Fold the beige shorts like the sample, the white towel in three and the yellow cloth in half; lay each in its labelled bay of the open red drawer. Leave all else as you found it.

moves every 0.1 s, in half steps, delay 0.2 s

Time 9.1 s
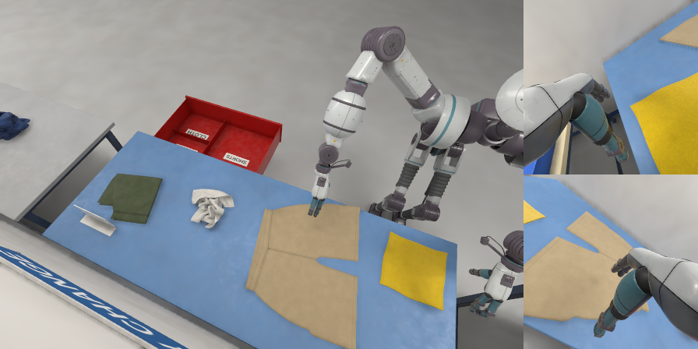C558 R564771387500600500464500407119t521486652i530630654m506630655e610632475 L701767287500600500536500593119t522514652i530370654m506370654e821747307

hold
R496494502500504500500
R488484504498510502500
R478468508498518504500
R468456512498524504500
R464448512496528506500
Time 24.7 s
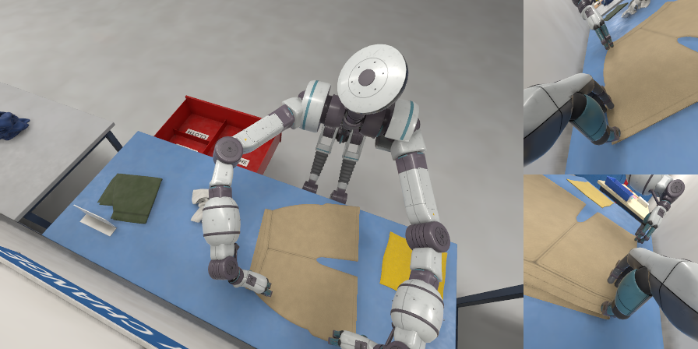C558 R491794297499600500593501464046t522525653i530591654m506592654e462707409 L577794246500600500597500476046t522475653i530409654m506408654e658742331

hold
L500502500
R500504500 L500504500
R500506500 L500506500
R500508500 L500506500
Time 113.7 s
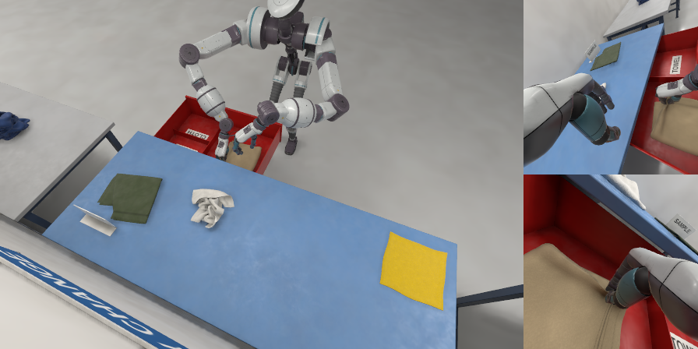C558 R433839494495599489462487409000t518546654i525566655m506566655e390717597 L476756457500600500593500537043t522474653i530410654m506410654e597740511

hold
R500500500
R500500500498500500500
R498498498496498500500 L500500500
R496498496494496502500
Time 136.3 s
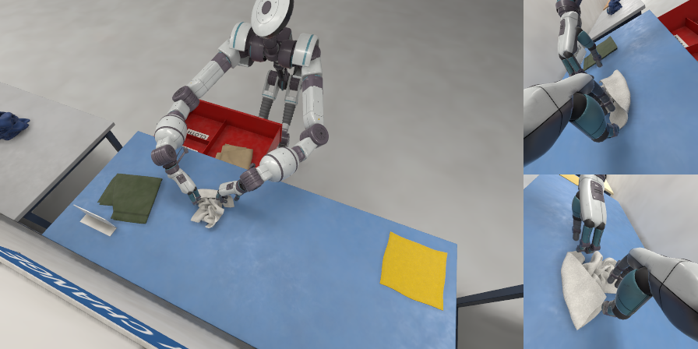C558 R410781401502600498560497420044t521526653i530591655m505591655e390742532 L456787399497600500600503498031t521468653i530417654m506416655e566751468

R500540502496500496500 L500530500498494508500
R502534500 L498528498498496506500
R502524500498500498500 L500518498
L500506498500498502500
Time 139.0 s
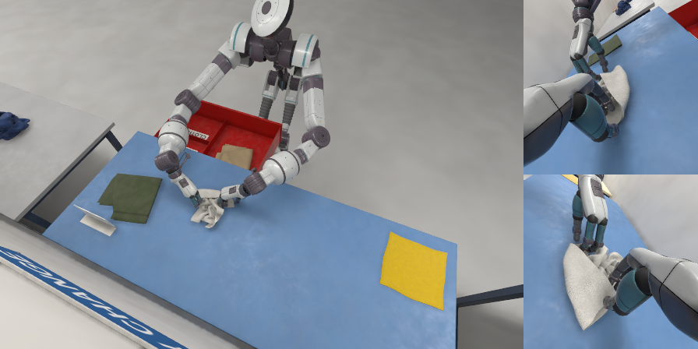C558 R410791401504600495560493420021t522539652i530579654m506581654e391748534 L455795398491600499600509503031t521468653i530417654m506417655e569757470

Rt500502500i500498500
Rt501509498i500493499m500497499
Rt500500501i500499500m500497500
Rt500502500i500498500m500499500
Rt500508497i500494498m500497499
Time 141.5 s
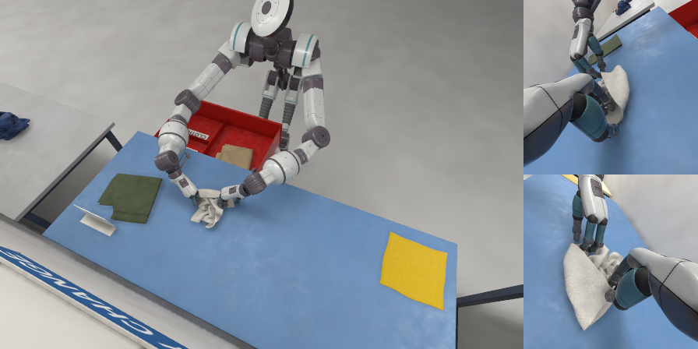C558 R410791401504600495560493420000t522551651i529570654m506569653e391748534 L455795398491600499600509503031t521468653i530417654m506417655e569757471

Ri500483493 L500508500
L500508500
Rt502522491i499483493m501493497 L498508500
hold
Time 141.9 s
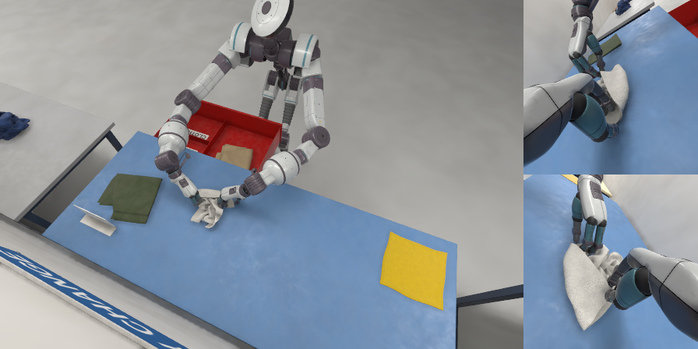C558 R410791401504600495560493420000t523551652i531569654m506569653e391748534 L455796398491600499600509503031t521468653i530417654m506417655e568758471

hold
L500508500
Lt500499500
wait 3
Lt501500500
hold
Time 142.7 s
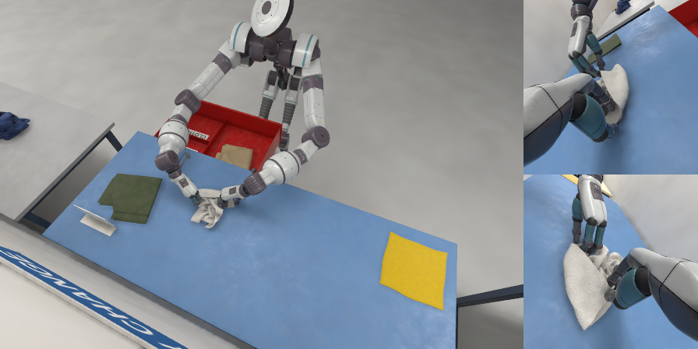C558 R411791401504600495560493420000t523551652i531569654m507568653e391748534 L455796398491600499600509503030t521467653i530417654m506417655e568758471

hold
L498508500502500498500
L498508500502500494500
R498502500 L496508500502500492500
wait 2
Lm500499500
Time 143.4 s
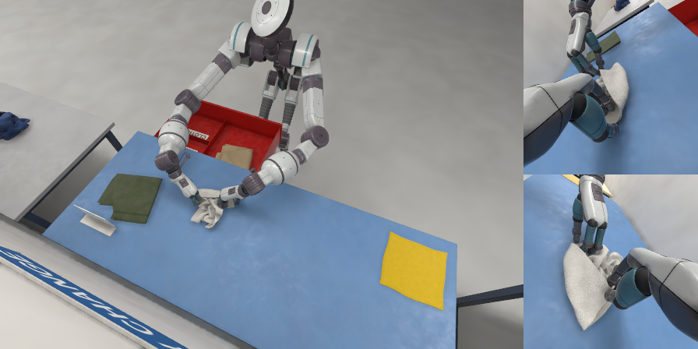C558 R410791401504600495560493420000t523551652i531569654m507568653e390748534 L455796398496600500600504503030t521467653i530417654m506417654e566756470

L500508500
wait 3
Li500500501
L498508502500500502500t500498500i500502500m500502500
Lt500493499i500504499
L496508500500500502500t501483496i500510497m500505498
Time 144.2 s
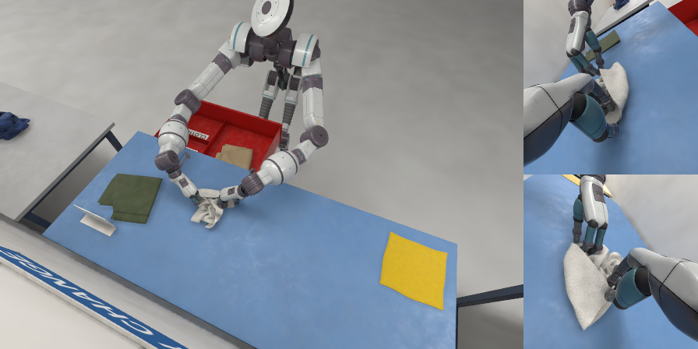C558 R410791401504600495560493420000t523551652i531569654m507568653e390748534 L455796398495600500600505504030t521467653i530417655m506417654e566756470

L494508500500500502500t503474492i500515495m500508497
L494506500500500504500t502477493i500514496m500508498
L494504500m500506499
L496504502500500504500i499508498m500504499
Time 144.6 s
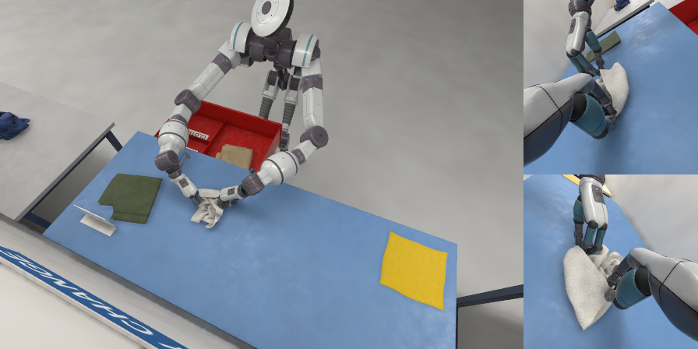C558 R410791401504600495560493420000t523551652i531569654m507568653e390748534 L454797398494600500600506504004t523449649i530428651m506423652e566757470

L496506502500500504500t501488495i499509497m500505499
L496506500500500504500t501487495i499510497
L494506500500500504500i500511497m500505499
L494508500500500504500t501486495m501505499
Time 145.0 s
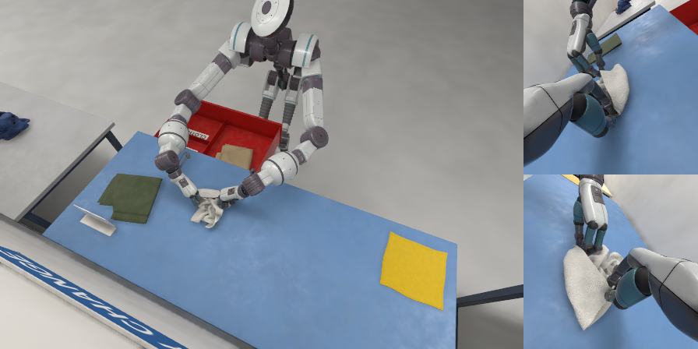C558 R410791401504600495560493420000t523551652i531569654m507568653e390748534 L453797398491600500599509504001t523448649i529428652m506426652e566758471

L496508500500500504500i500512496m501506499
Lt501485495
Lt501484494i500512496m500506498
Li500513496
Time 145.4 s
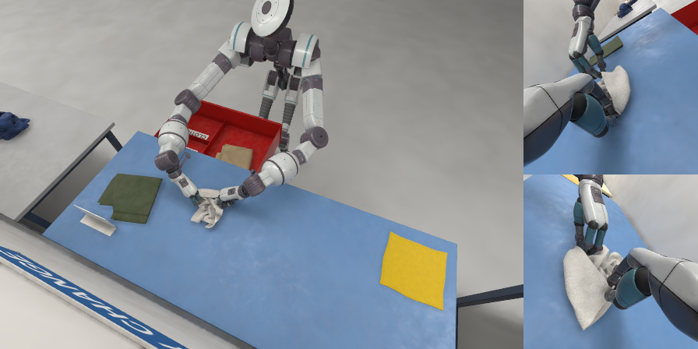C558 R410791401504600495560493420000t523551652i531569654m507568653e390748534 L453797398488599500599512504000t523449650i530429653m506428653e567759471

Lt501483494m500506498
Li499513495
Li499513495m500507498
Lt501482493i499514495
hold
Li499515494m501508497
Lt501481492
hold
R500496500500502500500 L500504500
R500484504502508500500e484488510 L500494500500494498500
R500468508502516502500 L502480500500488496500
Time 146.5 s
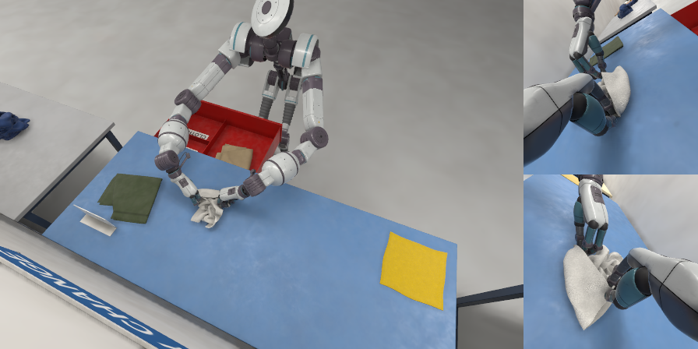C558 R410790401504600495560493420000t523551652i531569654m507568653e390748534 L452797398488599500599512504000t523449651i529429654m506429654e567759471

R500450514504524502500 L502462502500484494500
R500442518504528502500 L504450504500480494500
R500442520502528502500 L506448504502478494500
R502450522502528502500 L510448502502474494500
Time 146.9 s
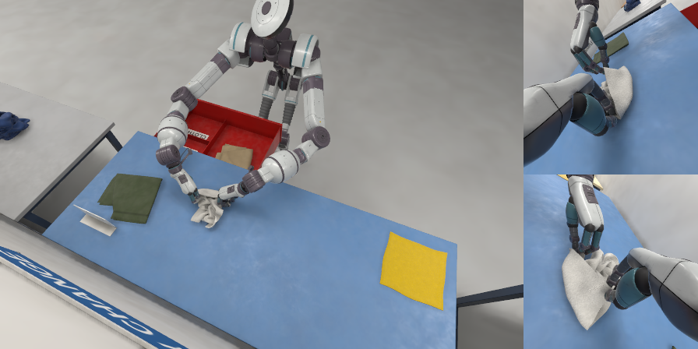C558 R410782404502600497547496412000t523551652i531569654m507569653e384744538 L453790398491600499599509515000t523449651i529429654m506429653e569756470

R504454522502526500500 L508444502502472496500
R506458524504524500500 L510444504502470496500
R506458526504522500500 L512444506502470496500e522468492
R508458526502522500500 L512442506500470496500i500515494
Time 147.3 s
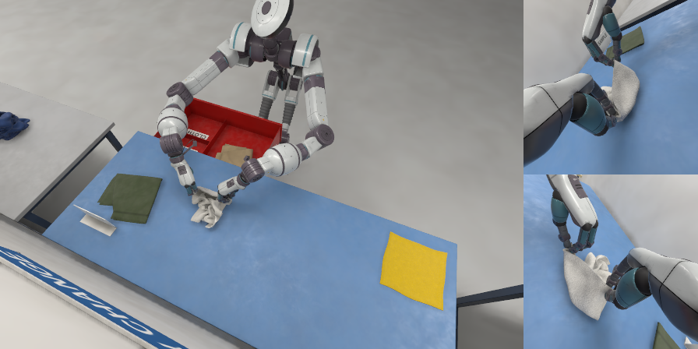C558 R411772409501600498529498404000t523551652i531569654m507569653e379740543 L455779399495600499594505534000t523449651i529429654m506431653e574752469

R506458526502524500500 L512440504500470496500
R506460526502524500500 L510444504502470496500
R506458524502524502500e486474508 L510442504502472496500
R504456522504522502500e488470506 L510444506502474496500
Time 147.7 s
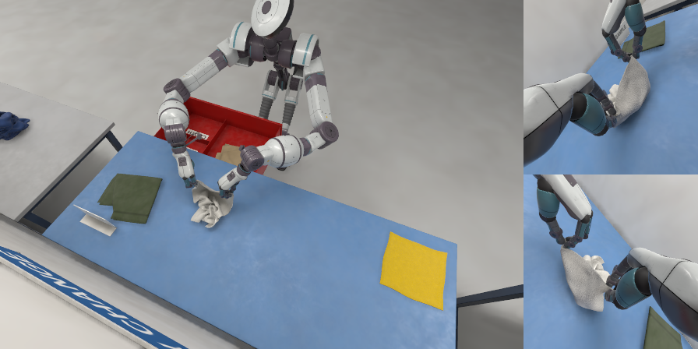C558 R412764414501600499514499401000t523551652i531569654m507569653e376738545 L458768400497600499585503552000t523449651i529429654m506432653e577747467

R506450520502518500500 L508440506502476496500
R506444518502514500500 L508440508500480498500
R506444516502514500500 L506440508500482498500
R506442516500514500500 L506440508500484498500
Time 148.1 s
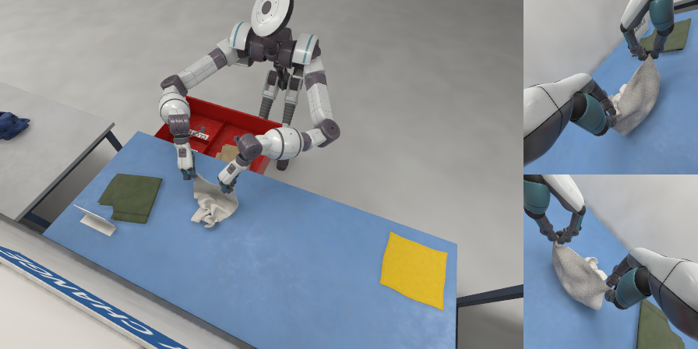C558 R413753419500600500498500400000t522551652i531569654m507569653e373731547 L460755401499600500573500568000t523449651i529430654m506432652e577739465

R506442516500512500500 L506438508500484500500e498464492
R504442516502512500500 L506438510500484500500
R506440516502514500500e498462496 L508438510500484500500
R506448514500512500500 L506446508500486500500
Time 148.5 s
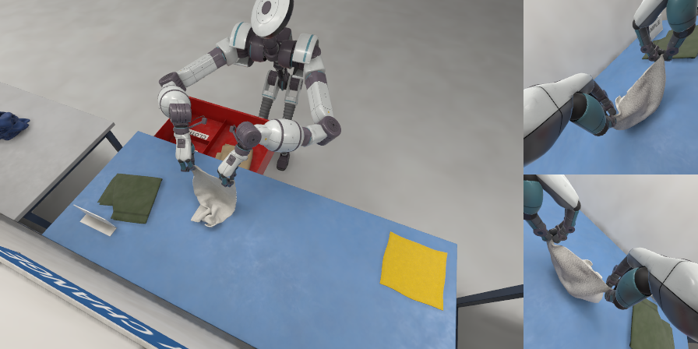C558 R414741422500600500489500401000t522551652i531569654m507569653e373726546 L461742403500600500565500576000t522449651i529430654m506432652e576733464

R502458510500510500500 L506458506500488498500
R502476506 L502474504500492498500
hold
hold
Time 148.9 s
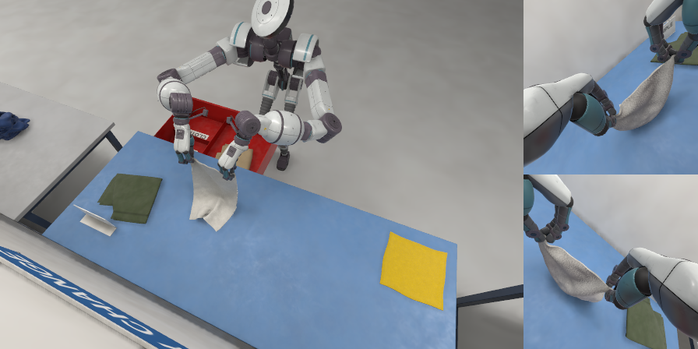C558 R415732424501600500482500402000t522551652i531569654m507569653e372721546 L463733405500600500558500581000t522449651i529430654m506432652e575729463

R500500500
hold
hold
hold
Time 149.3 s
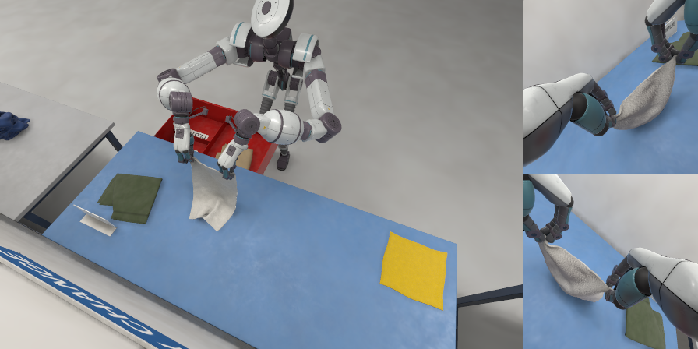C558 R415732424501600500482500402000t522551652i531569654m507569653e372721546 L462733405500600500557500582000t522449651i529430654m506432652e575728463

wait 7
R500500500500502500500
R500496500 L500496500
R500486502 L502486502
R502472504 L504470504
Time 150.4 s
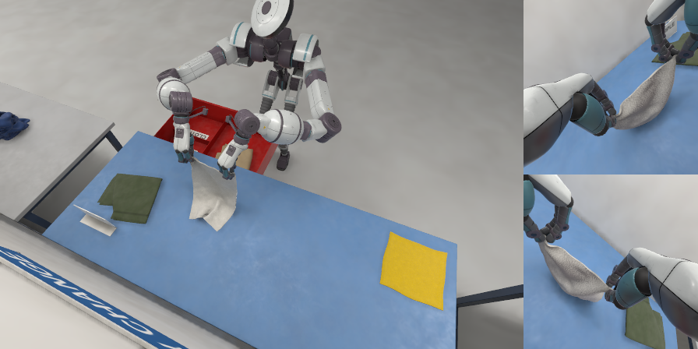C558 R415732424500600500481500402000t522551652i531569654m507569653e372721546 L462733405500600500557500582000t522449651i529430654m506432652e575728463

R502456506500502502500 L504454506500498500500
R502444508 L504444506
R502440510500502500500 L506440506500498500500
R500442510500502500500 L506440506500498500500e494460496
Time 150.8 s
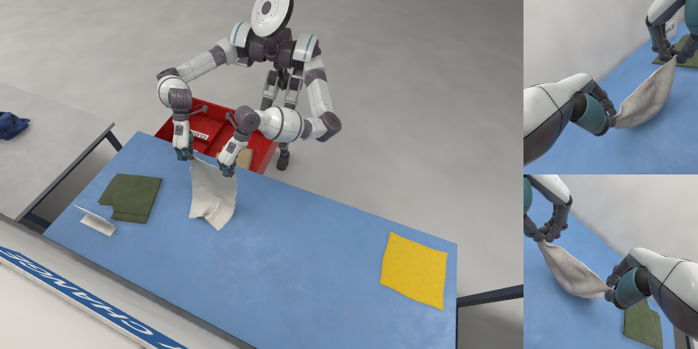C558 R415727425500600500480500402000t522551652i531569654m507569653e373718545 L463727405500600500557500582000t522449651i529430654m506432652e574725463

R500442508500502500500 L506442506
R502442508500504500500e504462496 L506440506500498500500
R502442508 L506440506
R502440510 L506438506500498500500
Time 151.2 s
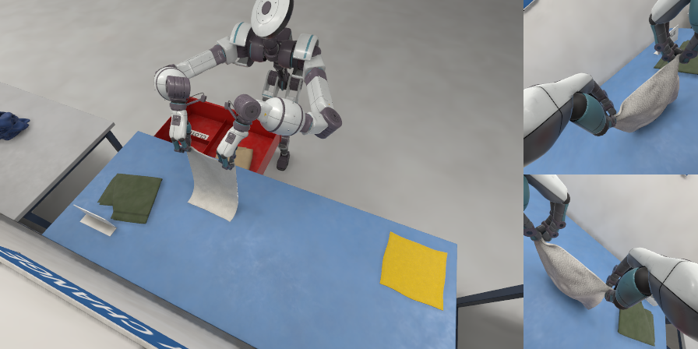C558 R416714427500600500479500402000t522551652i531569654m507569653e374712543 L464715407500600500556500583000t522449651i529430654m506432652e573718462

R502442508 L504440508
R502442508 L504440508
R504440506 L502440508
R504440508 L504440508
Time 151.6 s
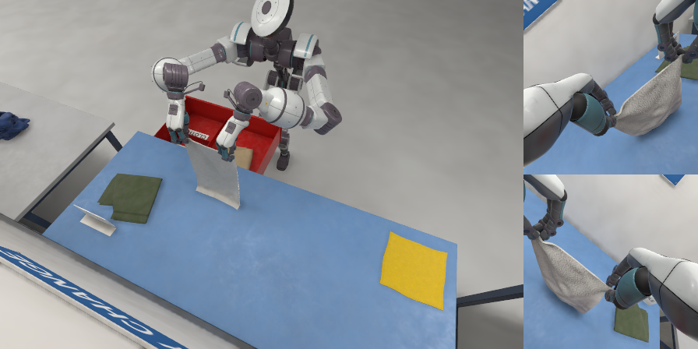C558 R416701429500600500478500403000t522551652i531569654m507569653e376703542 L465701408500600500555500584000t522449651i529430654m506432652e570709462

R504440508 L504440506
R502440508e508460496 L504440506e492458504
R504440508 L502440508
R504442508 L502442508
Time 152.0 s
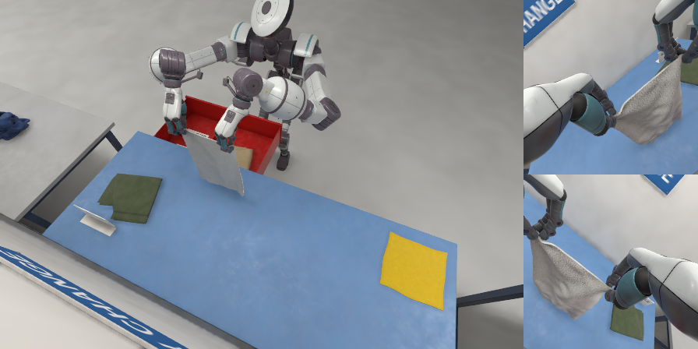C558 R417688431500600500478500403000t522551652i531569654m507569653e378696540 L466688410500600500555500584000t522449651i529430654m506432652e567701462

R504456506 L502456506
R500468502 L502470502
L500486500
R500496500 L500496500
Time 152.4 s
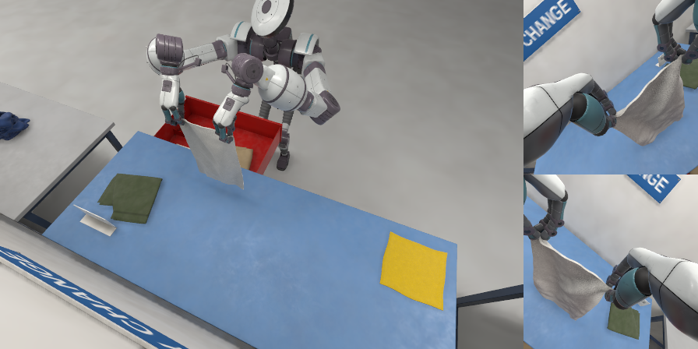C558 R417677432500600500478500403000t522551652i531569654m507569653e380690539 L467677411500600500555500583000t522449651i529430654m506432652e565695463

hold
L500500500
hold
hold
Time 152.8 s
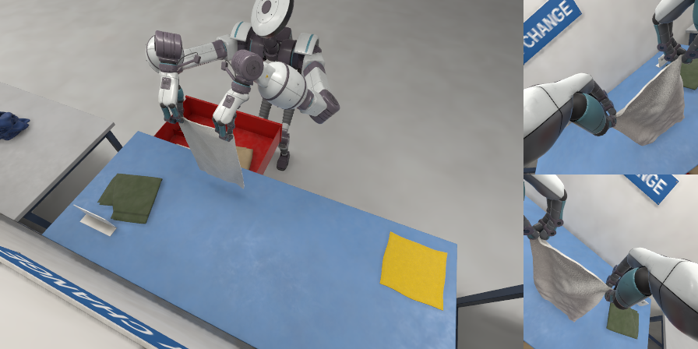C558 R417676432500600500478500403000t522551652i531569654m507569653e380690539 L467676411500600500555500584000t522449651i529430654m506432652e565694463

hold
hold
hold
hold
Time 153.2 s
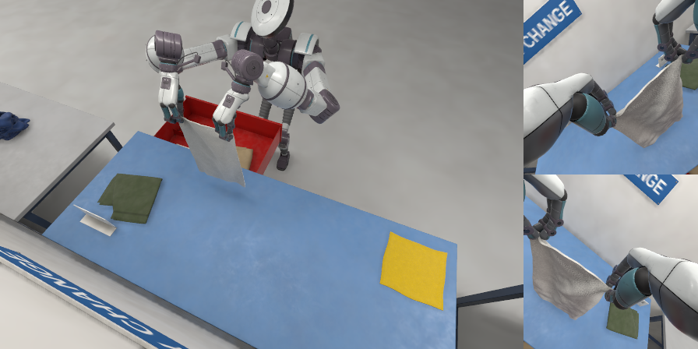C558 R417676432500600500478500403000t522551652i531569654m507569653e380690539 L467676411500600500555500584000t522449651i529430654m506432652e565694463

hold
hold
hold
hold
